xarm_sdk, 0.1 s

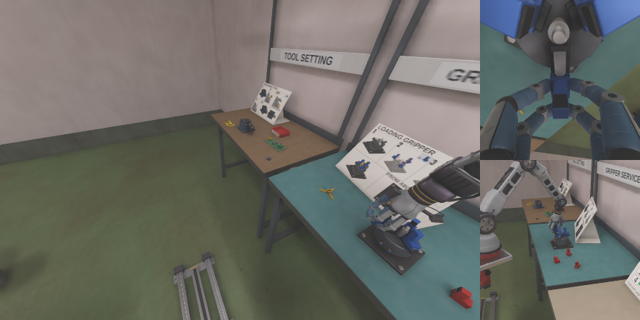R 806 46 98, -1 30 -95, -100 -3 0, 20, tips 18 -17 146, 18 19 146, -18 5 141, -18 -6 142. Base. Camera 250 241 609, 65 47 -60, 59 -81 0
arm.set_servo_cartesian([806.4, 46.2, 98.3, 180.0, 17.6, -88.4])
arm.set_gripper_position(134)
arm.move_thumb(18.2, -17.1, 146.0)
arm.move_index(18.4, 18.8, 146.0)
arm.move_middle(-18.4, 5.4, 141.3)
arm.move_ring(-18.4, -5.7, 141.6)
base.move(0.0, 0.0, 0.0)

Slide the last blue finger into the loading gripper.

arm.set_servo_cartesian([807.0, 36.0, 97.2, 180.0, 17.5, -88.3])
arm.set_gripper_position(33)
arm.move_thumb(18.2, 0.3, 138.5)
arm.move_index(18.4, -8.2, 134.0)
arm.move_middle(-18.4, -6.0, 135.6)
arm.move_ring(-18.4, 5.8, 135.9)
base.move(-0.1, -0.2, 0.0)
